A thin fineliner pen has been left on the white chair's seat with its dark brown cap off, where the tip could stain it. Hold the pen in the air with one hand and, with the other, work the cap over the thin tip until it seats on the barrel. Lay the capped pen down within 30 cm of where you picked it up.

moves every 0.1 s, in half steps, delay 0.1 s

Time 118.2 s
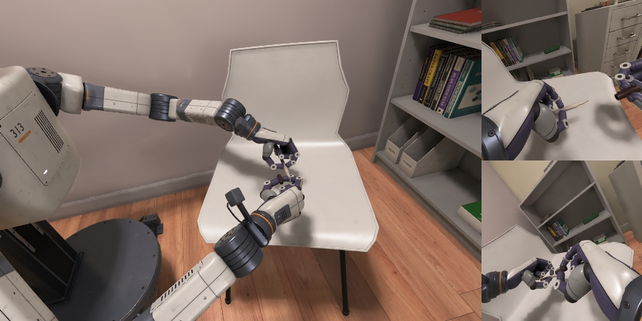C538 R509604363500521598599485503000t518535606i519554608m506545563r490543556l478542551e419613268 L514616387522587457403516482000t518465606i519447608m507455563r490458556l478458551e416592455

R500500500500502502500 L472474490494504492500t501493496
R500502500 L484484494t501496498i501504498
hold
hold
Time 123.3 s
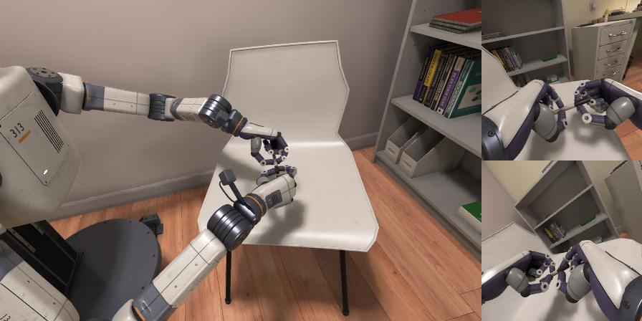C538 R509606375509523597599484494000t516535606i519554607m506545563r490543556l478542551e418619279 L508609381526584453404521484000t517464605i519446609m507455563r490457556l478458551e414593457

R498502510t504517491i503485491 L498498488
R496502506 L498498494
R496500502 L498498498
R498500496 L498500504t501484491i504517487
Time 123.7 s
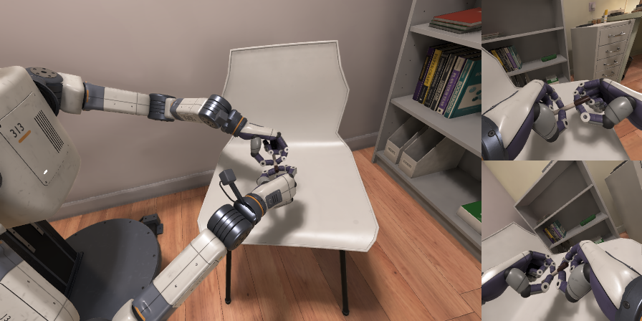C538 R508606375509523597599484494000t516537605i519553607m506545563r490543556l478542551e418619279 L508609381526584453404521484000t518464605i519446609m507455563r490457556l478458551e414593457

R500500494 L500502506
R500498494 L500502508
R500498494
hold
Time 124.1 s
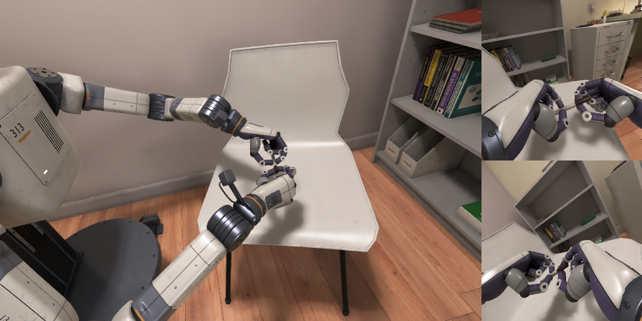C538 R508606375509523597599485495000t516537606i519553607m506545563r490543556l478542551e418619278 L508609381526584452404521484000t518464606i519446609m507455563r490457556l478458551e413593458

Rt504517489i503484489
hold
hold
Rt502509495i501491495
Rt500500499i500500499
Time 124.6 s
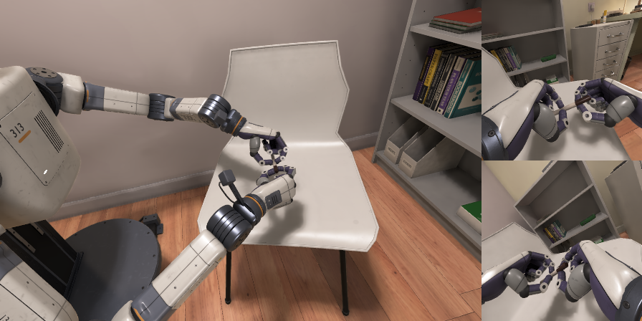C538 R508606375509523597599485495000t516537607i519552608m506545563r490543556l478542551e418619278 L508609381526584452404521485000t519464606i519446609m507455563r490457556l478458551e413593458

Rt500496500i499503500
Rt500493501i498505500 L502500500
Rt500489501i498513501m500499503r500499502l500499501 Lt499485492i504516489
Rt501493502i498511500m500499506r500497503l501498505 Lt498490495i503512492m500500499l500500499
